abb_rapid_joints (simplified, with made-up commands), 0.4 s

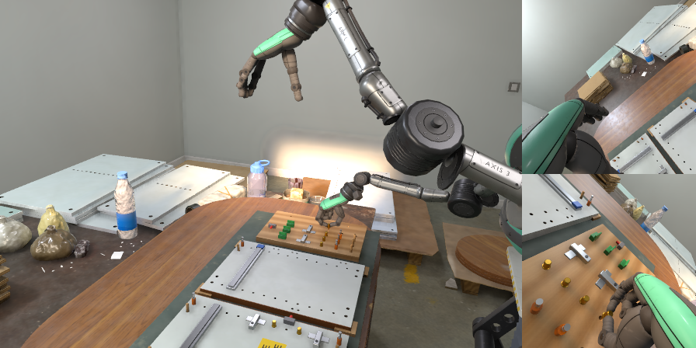R joints 30 31 -10 65 46 -58 -23, 585 -365 223, 0 0 -100, 96 26 0, 0, tips 18 35 105, 19 56 108, 6 44 65, -10 41 58, -22 41 53. L joints 108 14 -49 50 52 -103 25, 598 142 767, 0 0 -100, -100 0 0, 96, tips 15 12 123, 21 -106 124, 4 -106 125, -13 -107 122, -28 -104 102. Torso joints 408. Base. Camera 247 919 884, 41 -85 -33, -90 -44 2
T_ROB_R: MoveAbsJ [29.5,30.8,-9.9,65.4,45.7,-58.5,-23.5], v10, fine, tool0;
T_ROB_R: g_MoveTo 0.0;
T_ROB_R: Set_thumb [17.7,35.1,105.4];
T_ROB_R: Set_index [18.6,55.6,107.6];
T_ROB_R: Set_middle [6.3,43.9,65.3];
T_ROB_R: Set_ring [-10.0,40.9,58.3];
T_ROB_R: Set_little [-21.6,40.7,52.8];
T_ROB_L: MoveAbsJ [107.8,14.3,-49.3,50.3,51.9,-102.6,24.8], v10, fine, tool0;
T_ROB_L: g_MoveTo 96.0;
T_ROB_L: Set_thumb [15.1,12.0,123.1];
T_ROB_L: Set_index [21.1,-105.7,124.2];
T_ROB_L: Set_middle [4.0,-106.2,125.3];
T_ROB_L: Set_ring [-12.5,-106.9,121.5];
T_ROB_L: Set_little [-28.1,-104.4,102.2];
Set_torso [408.2];
Set_base [0.0,0.0,0.0];

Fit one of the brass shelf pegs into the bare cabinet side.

T_ROB_R: MoveAbsJ [28.7,30.7,-11.3,78.1,41.8,-65.3,-14.2], v200, fine, tool0;
T_ROB_R: g_MoveTo 0.5;
T_ROB_R: Set_thumb [18.4,37.9,104.0];
T_ROB_R: Set_index [19.4,52.4,106.1];
T_ROB_R: Set_middle [6.2,43.9,65.2];
T_ROB_R: Set_ring [-10.1,41.4,57.7];
T_ROB_R: Set_little [-21.3,41.0,52.2];
T_ROB_L: MoveAbsJ [107.8,14.4,-49.3,50.3,51.9,-102.6,24.7], v10, fine, tool0;
Set_base [0.1,0.0,0.0];
